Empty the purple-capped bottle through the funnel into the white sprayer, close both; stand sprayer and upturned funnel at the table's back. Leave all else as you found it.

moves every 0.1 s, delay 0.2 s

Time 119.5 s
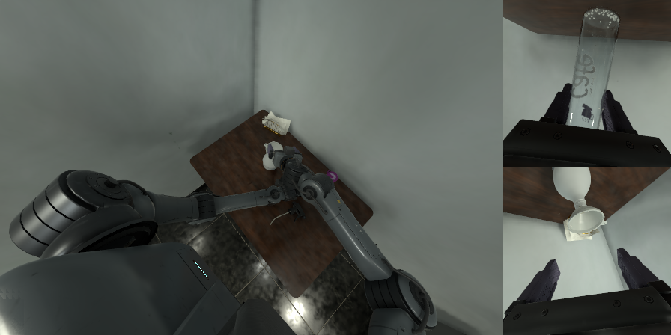C568 R533663337492567574400492496094e581609221 L591696308591529528471501596048e459647271

R498518499494488494500 L499513500
R500508499497495498500 L500506499
hold
R499500499500500500500
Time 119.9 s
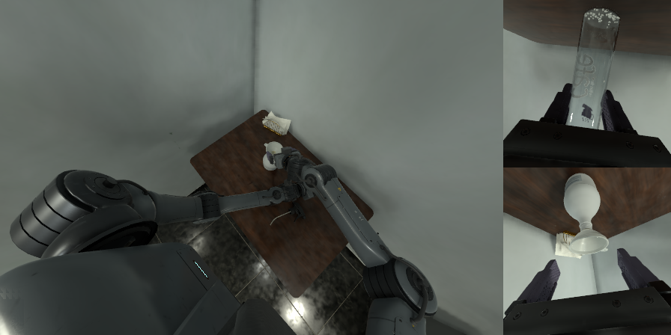C568 R532671337484574566403500477094e578606226 L591701308591530528471501596048e462646271

hold
hold
R499503503500499500500 L500500500500500500540
R498506505500498500500 L500500500500500500540
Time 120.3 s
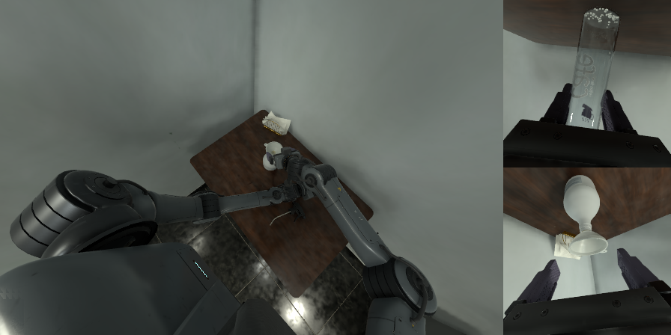C568 R532671337484574565403500477094e579606226 L591701308591530528471501596048e462646271

R497507506 L500500501500500500540
R498506506500499500500 L500500500500500500540
R498506506501499500500 L500500500500500500531
R498506506501499500500 L498500499
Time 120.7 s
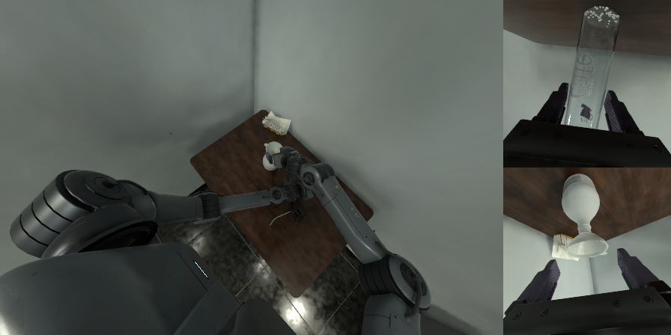C568 R531674340483574565403500474094e576606228 L591701308591530528471501596074e462646271

R498508506500499500500 L490497497
R498509508 L480495494
R496512511 L473494492
R495515514 L471493491
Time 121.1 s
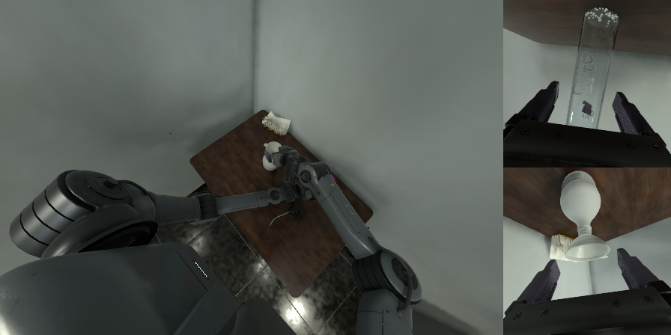C568 R530677343482574565404500473094e573607230 L587700307591530528471501596090e456648270

R496515514 L476493493
R497514512 L482495495
R499508507 L491497497
hold
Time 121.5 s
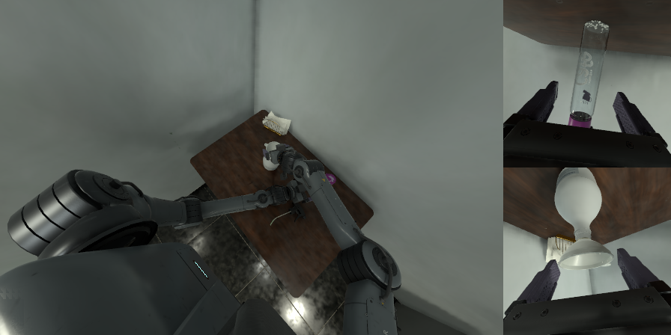C568 R528684349482574565404500473094e565609235 L576697304591530528471501596090e443650267

R501500500
R501500500500500500482
L500500500
hold
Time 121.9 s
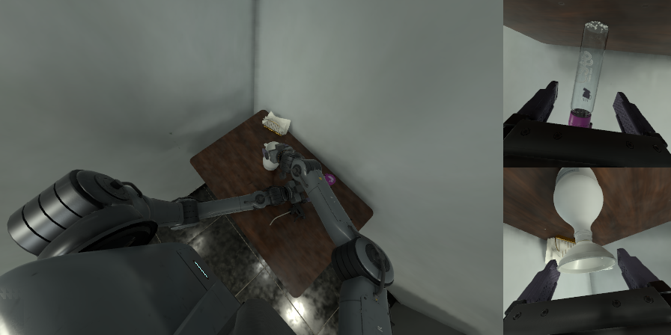C568 R528684349482574565404500473094e564609235 L575697304591530528471501596090e442650267

hold
hold
hold
hold
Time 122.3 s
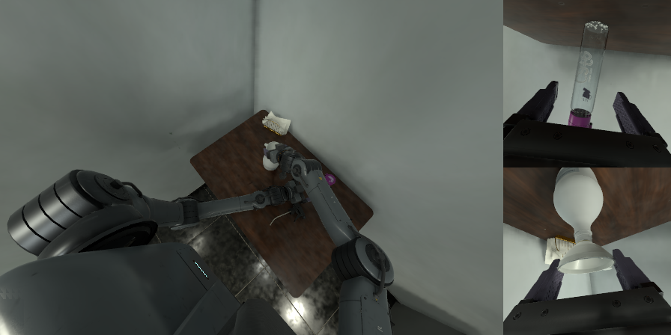C568 R528684349482574565404500473079e564609236 L575697304591530528471501596090e442650267

hold
R500487500 L489501498495498494460
R500474500e513488499 L478501498489496488460
R501468499500501502500e516486498 L471498502486495485460
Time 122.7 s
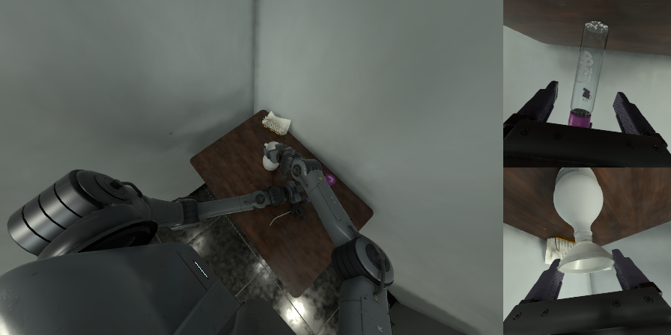C568 R528682349482573565404500473079e565608235 L574697303592527528470505595090e441650266

R503469498500503506500 L470490508485495482500
R512474495500508516500 L470485513484497481500
R519480491501514526500 L472483517484498482460
R524486488500517532500 L475480520484498482500
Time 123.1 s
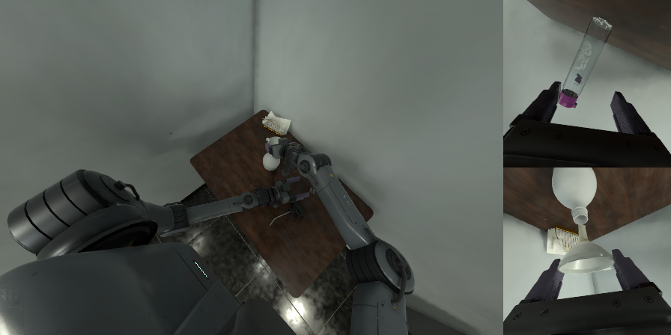C568 R530669348477571567403489479079e572605232 L561693306595510530469534589067e431650261

R526488487499517534500 L477479520484499481500
R526490488498517535500 L478478521484501481500
R527491488498517535500e507519471 L479478522484502481500
R527492487497516535500e504517472 L480476523484502480500
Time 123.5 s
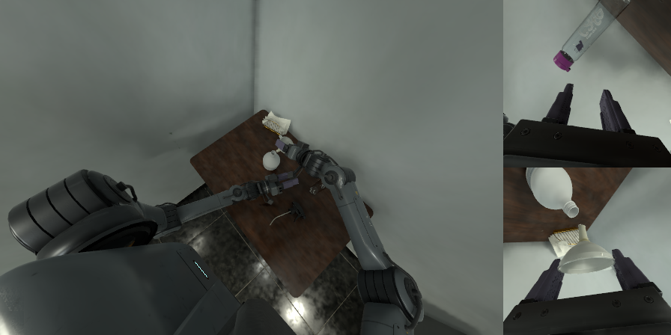C568 R541663343463557573418442504079e578615218 L550684315595491531481562576042e425650261

R527494487497515535500e500518474 L480475522484503479500
R525497487496514535500 L481475522485504478500
R523498487496513534500 L481476521486504479500
R518499489497510527500 L485480517488504482500
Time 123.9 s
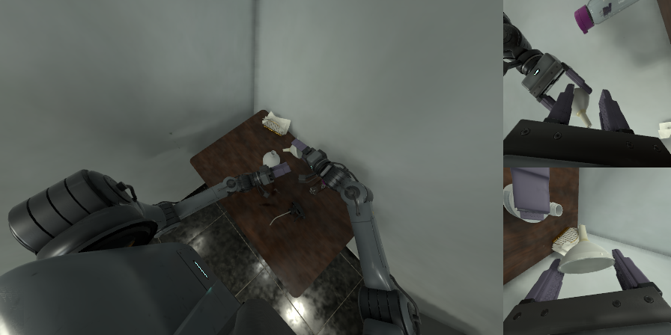C568 R553661337455539580463410523079e579622207 L541674325590469531508580559042e425650263

R513501491498507519500 L489485512491503486500
R506500496499504510500 L494492507495501493500
hold
R500500501500500500500
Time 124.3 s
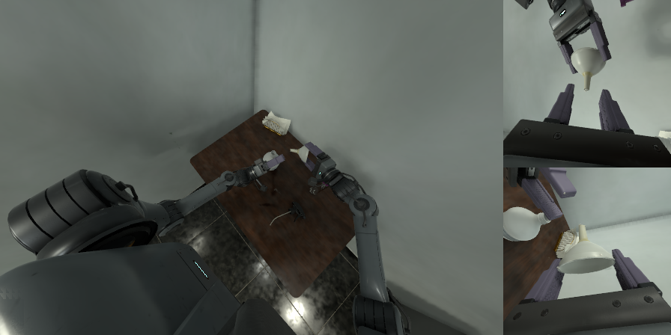C568 R559660333454528584495405529079e577627201 L536667330584456532527584546042e427650263

hold
hold
R499499500
hold
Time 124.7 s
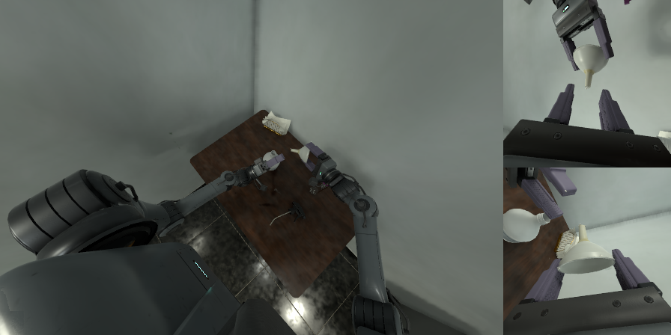C568 R559660333454528584495405529079e577627201 L536667330584456533527584546042e427650263

R500500500 L505497502500500499500
L514492506499501499500
L520489508
L521489508
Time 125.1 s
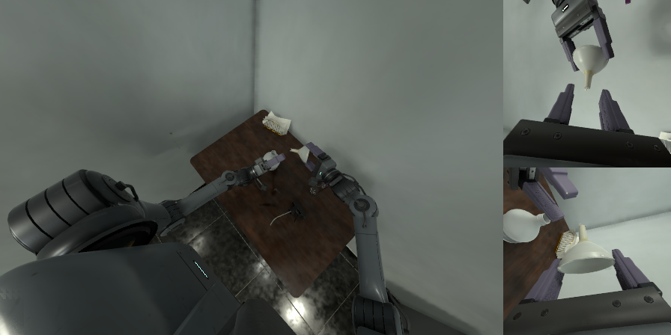C568 R559660333455528584495405529079e577627201 L539665331583455532528584546042e430650264

L519491507
L517491507
L512493505
L506497502
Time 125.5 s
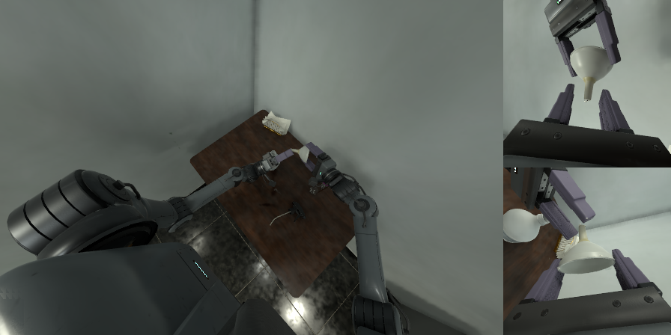C568 R559660333455528584495405529079e577627201 L547661335583455532528585546042e436650267

L501500500
hold
L500500500500500500469
hold
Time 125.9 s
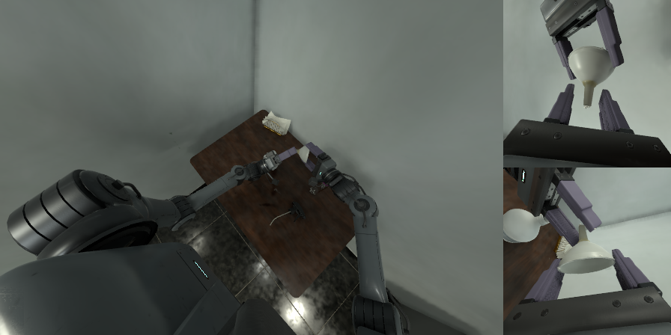C568 R559660333454528584495405529079e577627201 L548660335583455532528585546042e437650268

hold
hold
hold
hold
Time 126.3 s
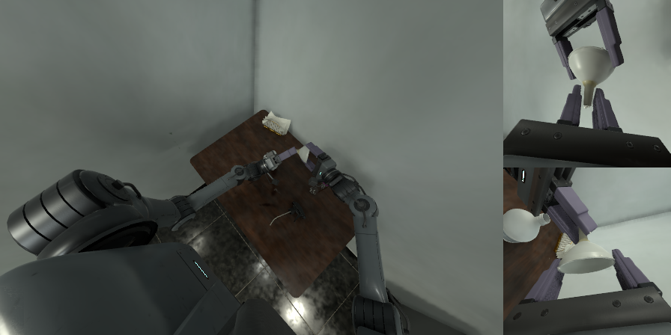C568 R559660333454528584495404529079e577627201 L548660335583455532528585546014e437650268

hold
L500500500500500499497
hold
L500499500500500500500
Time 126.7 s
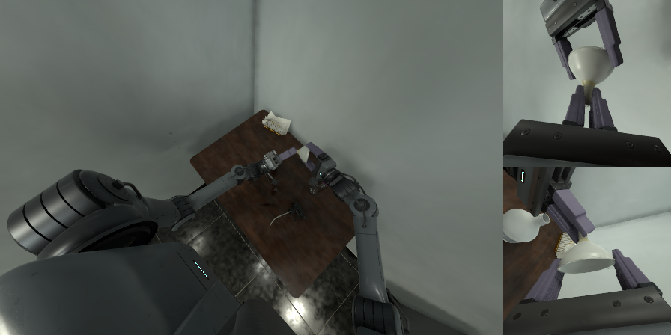C568 R559660333454528584495404529079e577627201 L548660335583455532528585546013e437650268

hold
hold
hold
hold
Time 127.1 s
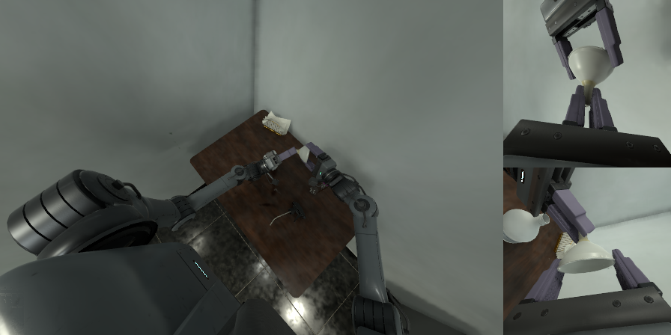C568 R559660333454528584495404529079e577627201 L548660335583455532528585546013e437650268

R500501500500500500515
hold
hold
hold
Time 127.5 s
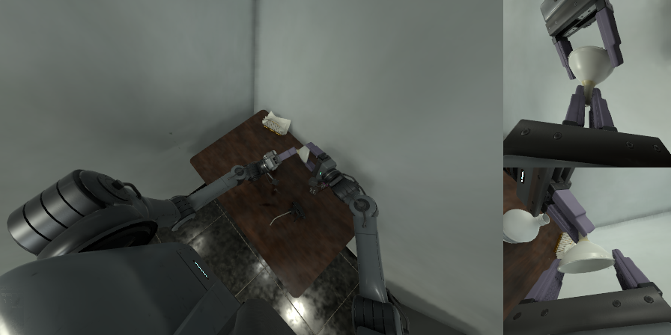C568 R559660333454528584495404529084e576627201 L548660335583455532528585546013e437650268

hold
R500499500
R504497493
R511493480
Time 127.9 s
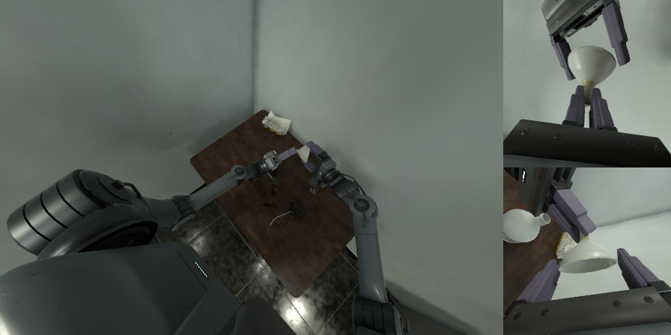C568 R559660333454528584495404529094e576627201 L548660335583455532528584546013e437650268

R515492471499500500460
R515494469498499500460
R512499471495498498460e514493477 L506503501502502504500
R508508473490498497500e515490483 L517508503506505510500
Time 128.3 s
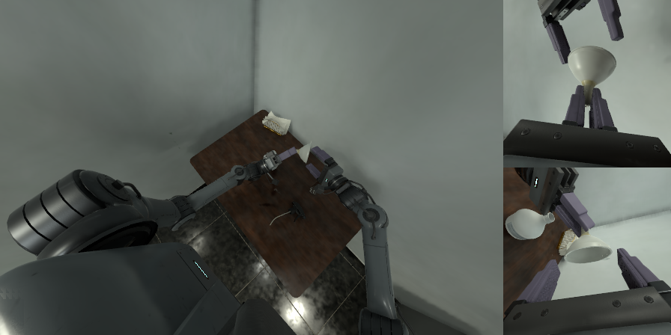C568 R565657322454529584495405531094e581627191 L549660335583455532528585545014e437650268

R504515476486497496462 L528513504510508517500
R500520478485497496500 L535517504512510522500
R498522481484497495500 L535521504513511524500
R496525482483497495500 L531524504514511526500
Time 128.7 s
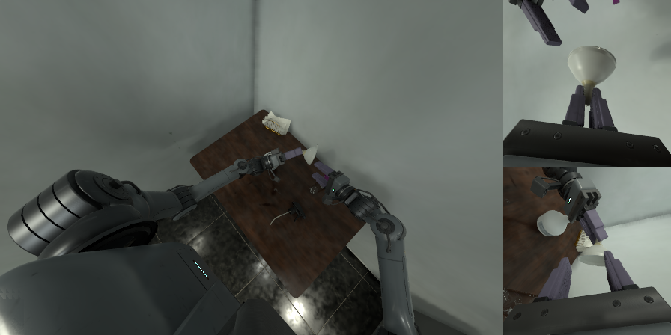C568 R567663311453547575488413547054e586623186 L560665337594472518514583554014e438648281

R496525484484497495500 L527526506514509526500
R494526484484497494500 L524528506514508526500
R493526484484498494500 L520529505515507527500
R493526485484498493500 L517529507517506527500
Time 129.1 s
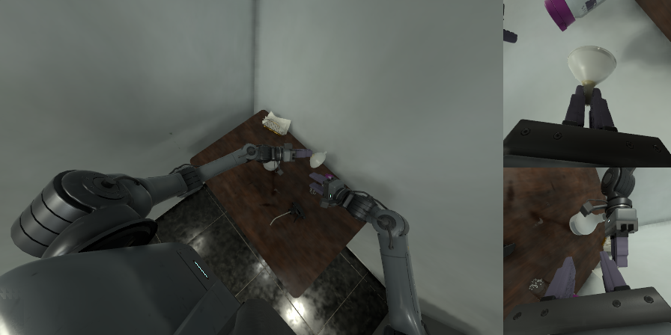C568 R565674303455567559479428566042e588620189 L572677339600508501493571570014e445641297

R493527484484498493500 L513530508517505526500e521481524
R493526483484499493500 L511531508518504526500
R492525483484499492500 L508532508519503525500
R491526482484499492500 L507533506520503525500
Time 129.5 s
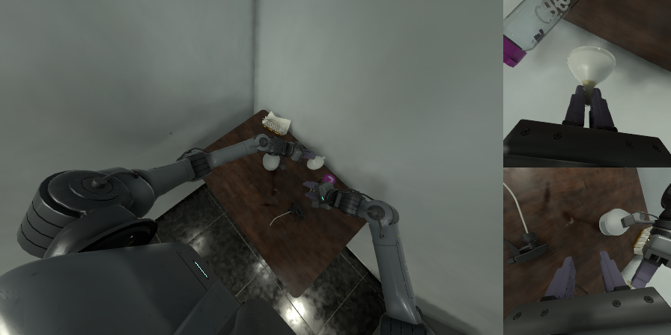C568 R562686297462584540471448581042e587619196 L578690342588547501476543587014e454633307

R492525482485499491500 L504534507519502523500
R493523481485499491500 L501533507518502520500
R492522480485499491500 L499529504513501514500
R491522480486500490500 L499522501506500506500
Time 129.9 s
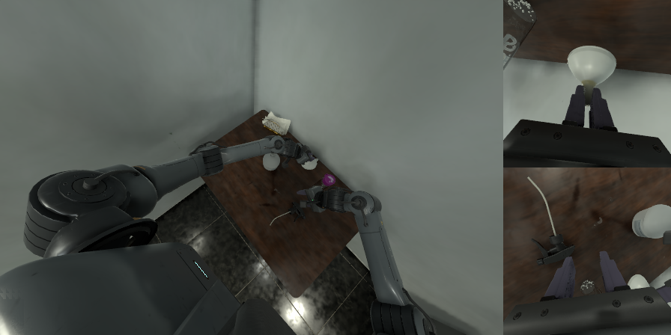C568 R558697289474595518465473589042e584619204 L580705345568571515471507595014e467628308

R492520481487500490500 L499517500502500502500
R494517483489500491500 L499516500
R497511488492500494500 L501511500
hold
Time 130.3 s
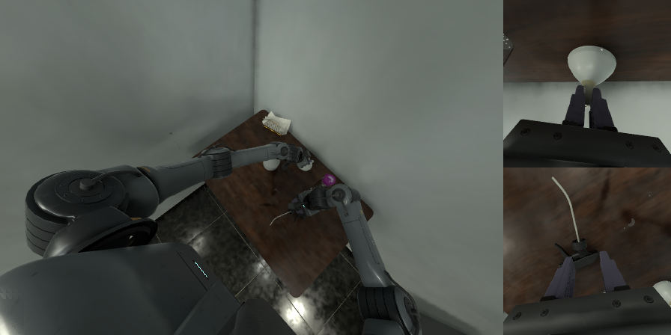C568 R555706280488599500462496592042e578620211 L580714346564575520471499596014e474627305

L500501500
hold
R499500500
hold
